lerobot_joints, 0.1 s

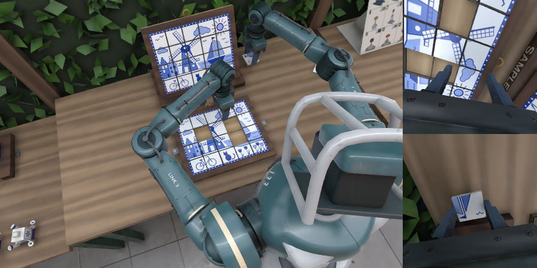R joints 91 25 -81 48 85 -96 -60, 623 -239 55, 1 1 -100, -99 12 -1, 54. L joints 93 13 -86 87 93 -95 -20, 457 0 58, 0 0 -100, 100 -6 0, 69. Torso joints 267. Base. Camera 37 261 864, 40 -17 -90, -46 -89 -4
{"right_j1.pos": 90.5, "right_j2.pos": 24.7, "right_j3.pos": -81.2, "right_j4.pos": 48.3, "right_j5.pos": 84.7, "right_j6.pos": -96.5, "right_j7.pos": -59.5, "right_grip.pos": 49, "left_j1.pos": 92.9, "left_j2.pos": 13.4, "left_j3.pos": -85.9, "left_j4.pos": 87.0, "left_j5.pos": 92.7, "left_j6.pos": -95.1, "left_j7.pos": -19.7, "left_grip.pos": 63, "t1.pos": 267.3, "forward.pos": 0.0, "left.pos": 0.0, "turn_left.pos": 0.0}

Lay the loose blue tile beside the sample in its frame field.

{"right_j1.pos": 89.5, "right_j2.pos": 33.4, "right_j3.pos": -80.3, "right_j4.pos": 67.2, "right_j5.pos": 86.2, "right_j6.pos": -98.5, "right_j7.pos": -38.0, "right_grip.pos": 42, "left_j1.pos": 92.8, "left_j2.pos": 19.9, "left_j3.pos": -85.6, "left_j4.pos": 91.9, "left_j5.pos": 93.0, "left_j6.pos": -95.4, "left_j7.pos": -14.3, "left_grip.pos": 63, "t1.pos": 268.4, "forward.pos": 0.0, "left.pos": -0.1, "turn_left.pos": 0.0}
